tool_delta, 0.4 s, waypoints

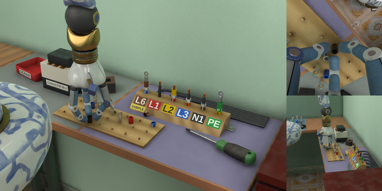R -132 498 806, 0 100 0, -97 0 24, 18, tips 0 -17 146, 15 9 147, -15 9 146. Base. Camera 1243, 0 48 88, 100 -1 0

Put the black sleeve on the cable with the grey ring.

R501500503500500500498t500502501i497499500m501499501 B500500500
